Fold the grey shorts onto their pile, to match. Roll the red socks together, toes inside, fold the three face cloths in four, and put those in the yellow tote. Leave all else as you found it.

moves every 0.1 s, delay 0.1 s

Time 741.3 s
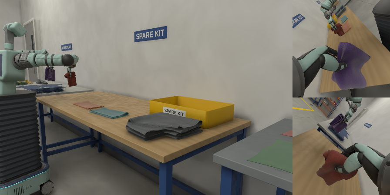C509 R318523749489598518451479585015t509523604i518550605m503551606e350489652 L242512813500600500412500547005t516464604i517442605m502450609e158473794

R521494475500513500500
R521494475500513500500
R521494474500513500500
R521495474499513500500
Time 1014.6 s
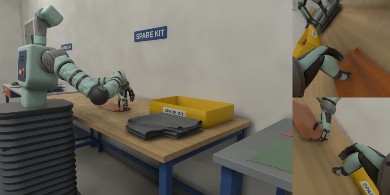C509 R470556589506599512547486587037t513514604i517564605m503564605e443532492 L453575630494600507436490576053t513493604i518428605m503428605e370526642

L498504499
L499502499
L499501500
hold
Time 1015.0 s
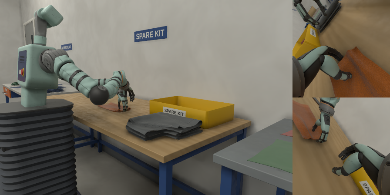C509 R470556589506599512547486587037t513514604i517564605m503564605e443532492 L453578630494600507436490576053t513494604i518428605m503428605e371527641

hold
Lt500496500i500504500m500503500
L498499500499500499500t500493500i500506500m500505500
hold
L498499500499500499500i500505500m500505500
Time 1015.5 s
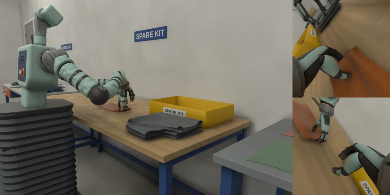C509 R470556589506599512547486587037t513514604i517564605m503564605e443532492 L453578630494600507436491576046t513491604i518432605m503431605e370527641

L498499500500500500500t500495500i500505500m500505500
L499499499501500501500i500505500
L499499498501500501500t500495500i500504500m500504500
L499498499502500501500i500504500m500504500
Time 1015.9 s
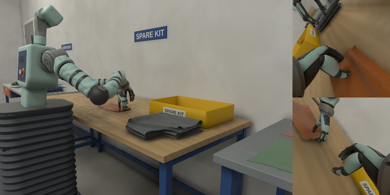C509 R470556589506599512547486587037t513514604i517564605m503564605e443532492 L453578630494600507436490576038t513488604i518438605m503437605e371527641

L499498499502500502500t500495500i500504500m500504500
L499498499502500502500t500495500i500504500m500504500
L499499499502500501500t500495500i500504500m500504500
L499498499502500501500t500495500i500504500m500504500
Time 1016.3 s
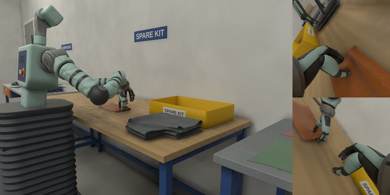C509 R470556589506599512547486587037t513514604i517564605m503564605e443532492 L454578629491599511436486576031t513485605i518441605m503441605e372525640

L499498499502500502500t500495500i500505500m500504500
L499499498503500502500t500494500i500505500m500504500
L499499498503500502500t500494500i500505500m500504500
L499499499502500502500t500494500i500506500m500504501
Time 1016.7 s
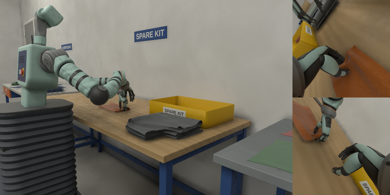C509 R470556589506599512547486587037t513514604i517564605m503564605e443532492 L454578629488598514437481575023t512481605i518445606m503446605e374523639

L499498499502500501500t500493500i500506500m500505501
L499499499501500501500t500493500i500507500m500505500e504492498
Lt500492499i500508499m500507499e504491499
L498498500501500500500t500496499i500508499m500507499
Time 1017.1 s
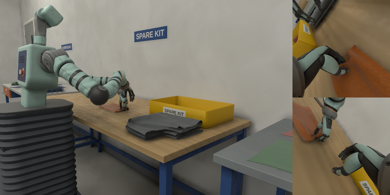C509 R470556589506599512547486587037t513514604i517564605m503564605e443532492 L454578628486598516437478575015t512478606i518451606m503451606e376521637

Lt500497499i500508499m500506499
L498499500i500508498m500507499
Li500508498m500507499
hold
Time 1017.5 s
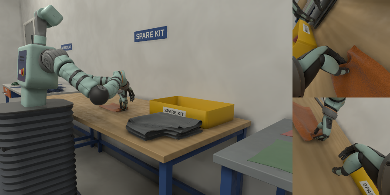C509 R470556589506599512547486587037t513514604i517564605m503564605e443532492 L454578628486597517437478575010t513480605i518457606m503456606e376520637

Lt500486497i499505498m500503498
Lt502473491i498513494m501507495
Lt504462484i497520489m501511493
Lt504462482i498521488m501512493
L498498500i498521488
